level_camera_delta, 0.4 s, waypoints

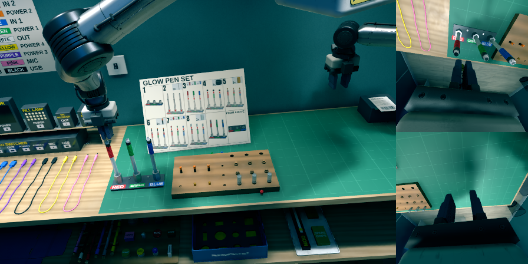R 448 521 1004, 0 100 0, 100 0 9, 32. L -346 539 830, 0 100 0, 100 0 0, 7. Base. Camera 770, -5 56 83, 100 9 0

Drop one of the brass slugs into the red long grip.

R500500500500500500501 L485514511500499501498 B500500500
